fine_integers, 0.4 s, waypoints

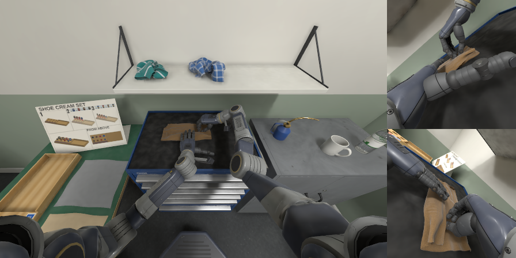R 658 -46 979, 7 34 -94, 24 91 34, 5, tips 15 37 124, 21 57 126, 4 57 125, -12 57 122, -28 59 109. L 546 11 942, 40 -3 -91, -91 -1 -40, 96, tips 122 -2 32, 27 -144 96, 4 -153 102, -18 -145 98, -40 -123 85. Base. Head 0 46. Camera 115 0 1549, 70 0 -72, 0 -100 0
65808,-4556,97876,3924,30380,5435,467,1530,3745,12431,2091,5708,12584,370,5716,12501,-1229,5700,12175,-2751,5920,10881,54647,1053,94213,-20105,19980,-4549,9600,12234,-209,3197,2719,-14392,9613,446,-15333,10221,-1760,-14491,9752,-3987,-12296,8515,0,0,0,17,7980

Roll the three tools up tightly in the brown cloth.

65398,-4588,97815,3930,30384,5441,491,1542,3710,12441,2090,5721,12588,372,5736,12581,-1230,5693,12177,-2742,5991,10881,54708,1087,92995,-20109,19972,-4561,9600,12206,-27,3092,2721,-14380,9628,442,-15331,10224,-1808,-14446,9765,-4010,-12219,8595,-11,2,-1,26,7972
